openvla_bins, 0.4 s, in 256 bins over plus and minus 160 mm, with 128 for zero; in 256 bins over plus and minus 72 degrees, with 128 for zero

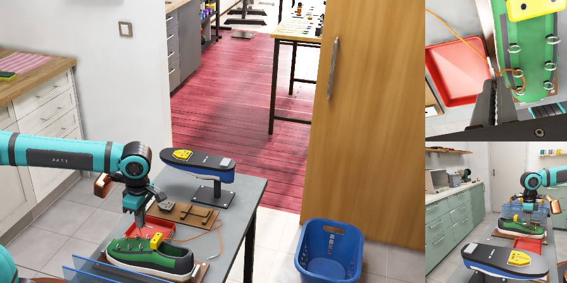R -216 244 1351, -2 86 51, -34 47 -82, 5. Camera 1851, 0 -87 -50

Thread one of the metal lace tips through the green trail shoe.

122 139 119 128 128 129 0
